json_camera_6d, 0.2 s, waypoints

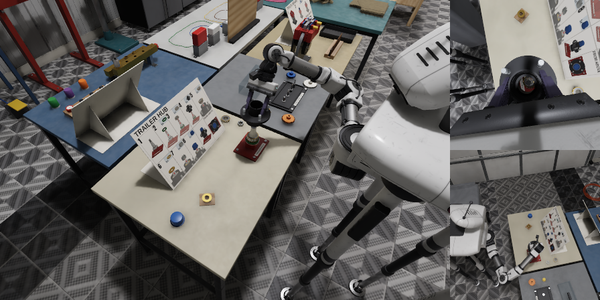R 123 -168 1045, -26 88 40, -85 -40 34, 58. Base. Camera 944, 0 -64 -77
{"arm": {"position": [0.123, -0.168, 1.045], "rotation": [-0.458, 0.253, -0.852, -0.851, -0.403, 0.337], "gripper": 0.058}, "base": [0.000, 0.000, 0.000]}

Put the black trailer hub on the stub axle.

{"arm": {"position": [0.124, -0.157, 1.061], "rotation": [-0.458, 0.252, -0.852, -0.851, -0.403, 0.338], "gripper": 0.044}, "base": [0.000, 0.000, 0.000]}
